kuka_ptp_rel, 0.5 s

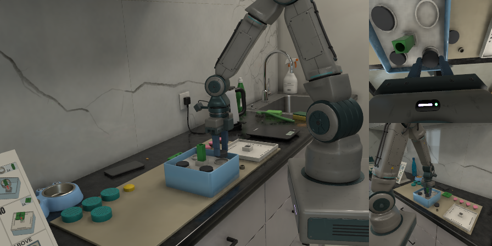R joints 49 17 29 132 -14 34 15, 387 -142 116, -1 0 -100, -42 -91 0, 42. Torso joints 555. Base. Camera 260 975 506, 21 -95 -25, -98 -20 -7

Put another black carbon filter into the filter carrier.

PTP_REL {A1 -2.19, A2 2.84, A3 -2.15, A4 0.70, A5 -2.73, A6 -3.27, A7 2.83}
GRIP(31.1)
